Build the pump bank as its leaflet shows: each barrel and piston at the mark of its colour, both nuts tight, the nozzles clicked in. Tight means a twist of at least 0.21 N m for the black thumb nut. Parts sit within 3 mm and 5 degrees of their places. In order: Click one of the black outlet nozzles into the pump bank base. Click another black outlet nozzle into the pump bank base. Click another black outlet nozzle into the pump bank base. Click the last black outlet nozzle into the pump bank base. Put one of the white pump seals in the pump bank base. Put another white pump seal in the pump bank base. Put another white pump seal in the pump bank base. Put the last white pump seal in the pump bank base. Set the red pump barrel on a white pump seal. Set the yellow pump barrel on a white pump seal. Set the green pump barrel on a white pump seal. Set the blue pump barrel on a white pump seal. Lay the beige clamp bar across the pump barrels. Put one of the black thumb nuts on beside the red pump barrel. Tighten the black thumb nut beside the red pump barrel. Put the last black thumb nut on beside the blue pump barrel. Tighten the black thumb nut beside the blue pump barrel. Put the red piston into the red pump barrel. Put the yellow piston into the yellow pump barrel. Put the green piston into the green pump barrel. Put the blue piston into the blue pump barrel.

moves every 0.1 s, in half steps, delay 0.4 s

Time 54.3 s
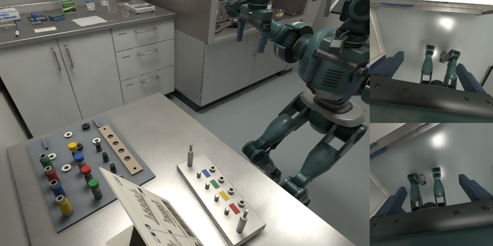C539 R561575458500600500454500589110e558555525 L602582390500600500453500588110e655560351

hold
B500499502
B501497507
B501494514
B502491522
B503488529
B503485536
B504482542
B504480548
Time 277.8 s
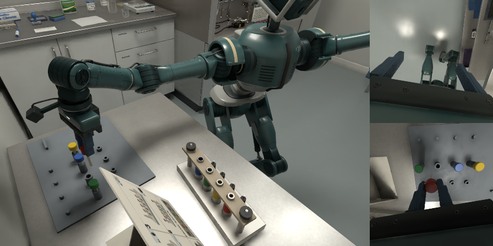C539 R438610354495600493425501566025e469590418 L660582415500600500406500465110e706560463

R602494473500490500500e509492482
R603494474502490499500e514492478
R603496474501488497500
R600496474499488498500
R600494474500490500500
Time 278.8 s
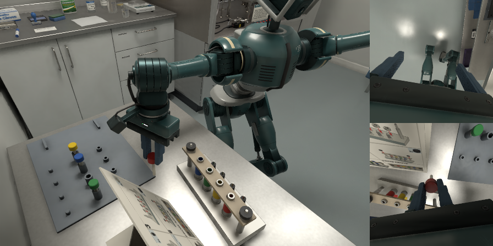C539 R486603341496600492415501553025e474584411 L660582415500600500406500465110e706560463

R596494473499492498500
R590500476500494500500
R570510481500496500500
R545520488
R520518495
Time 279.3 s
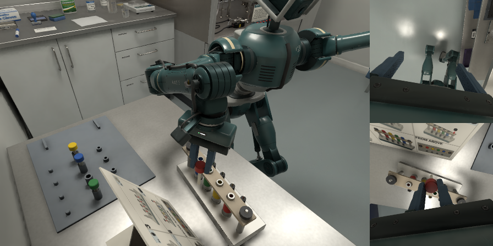C539 R514601334496600492411500545025e486580399 L660582415500600500406500465110e706560463

hold
R500500500
hold
hold
R504504500
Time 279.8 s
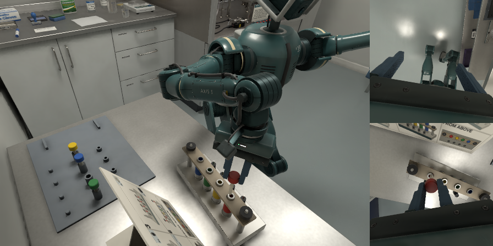C539 R531604330497600492409500542025e494579392 L660582415500600500406500465110e706560463

R510510502
R507514501
R503514501
R500522500
R500530500
R500536500
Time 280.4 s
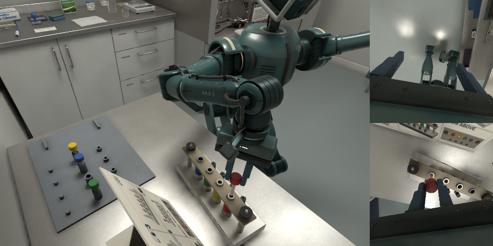C539 R532606330497600492409500542025e495580392 L660582415500600500406500465110e706560463

R500536500
R500536500
R500534500
R500526500
R500518500
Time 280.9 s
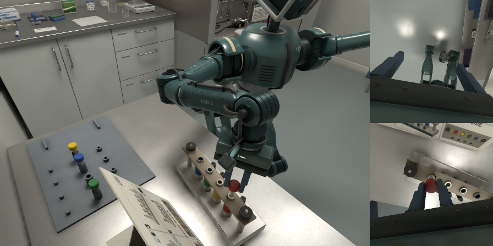C539 R532613330497600492409500542025e493583393 L660582415500600500406500465110e706560463

hold
R500502500
hold
hold
R500500500500498500515
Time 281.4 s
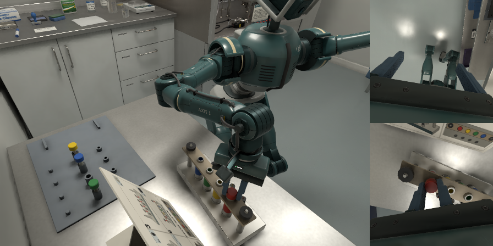C539 R532621330497600492409500542025e491586394 L660582415500600500406500465110e706560463

R500500500500498500511
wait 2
R500492500
R498472501e501486502
R487456506500502500500e499476503
R462458518500504500500
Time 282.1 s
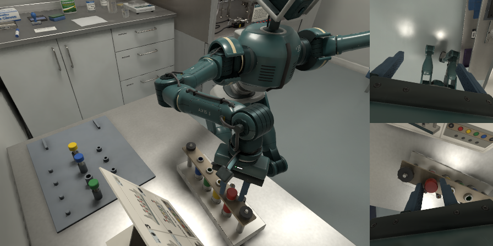C539 R532621330497600492409500541036e491586394 L660582415500600500406500465110e706560463

R436470528500504500500
R415484535502506499500
R404496540502508499500
R402506541500508500500
R402510541500508500500
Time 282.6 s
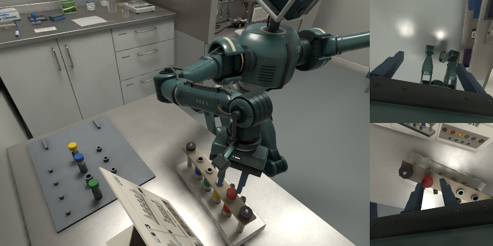C539 R528613331497600492410501543036e489583395 L660582415500600500406500465110e706560463

R403510543500508500500
R401508544501508502500
R400508542503510501500
R402510541502510499500
R402510541500510500500
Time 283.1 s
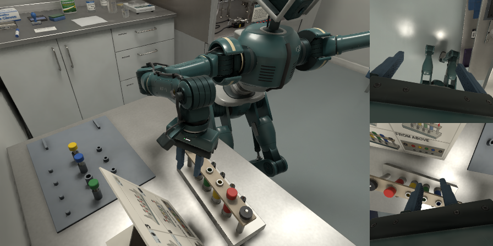C539 R502612342497600492413501549036e474587410 L660582415500600500406500465110e706560463

R402508541500510500500
R402508541500508500500
R400510542500508500500
R402510541500510500500
R402510541501510502500
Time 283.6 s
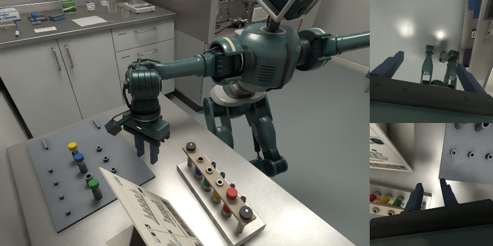C539 R475615354496600493417501556036e465590426 L660582415500600500406500465110e706560463

R402508541501508502500e495512522 Le499500498
R400508542500508500500
R402512541500508500500
R404516540501508502500
R409522538501508502500
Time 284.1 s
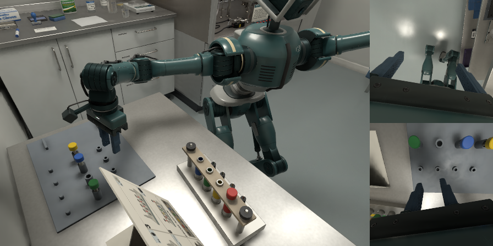C539 R447618365496600493423501563036e461592438 L660582415500600500406500465110e706560463

R422530532501506502500
R448538522
R474534510
R490518502
hold
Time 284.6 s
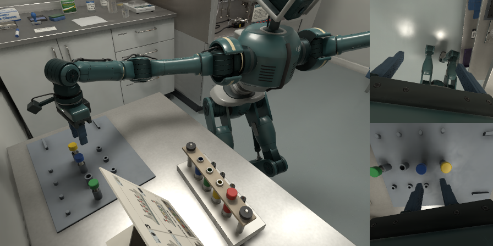C539 R420622377496600494428502569036e460593440 L660582415500600500406500465110e706560463

R500500500
hold
R499502498
R498510496
R497516495
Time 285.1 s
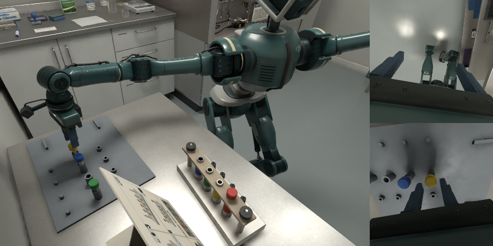C539 R413628380495600494428501570036e460593441 L660582415500600500406500465110e706560463

R498516496
R499514498
R500514500
R500514500
hold
hold
